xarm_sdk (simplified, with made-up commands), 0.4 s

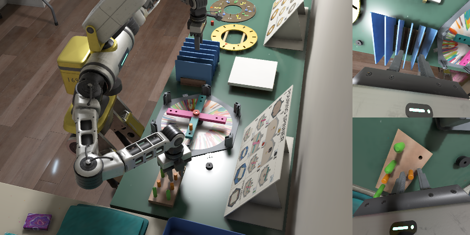R 361 -299 36, 0 0 -100, 76 65 0, 31. L 341 305 184, 0 0 -100, -7 -100 0, 41. Base. Camera 611 -1177 1227, -18 69 -70, 98 21 -5
right.set_servo_cartesian([361.2, -299.2, 36.1, 180.0, -0.1, 130.6])
right.set_gripper_position(240)
left.set_servo_cartesian([340.8, 305.4, 183.8, -179.7, 0.0, -3.9])
left.set_gripper_position(319)
base.move(0.0, 0.0, 0.0)

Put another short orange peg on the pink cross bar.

right.set_servo_cartesian([360.9, -299.6, 36.2, 180.0, -0.1, 130.6])
right.set_gripper_position(0)
base.move(0.1, -0.1, 0.0)
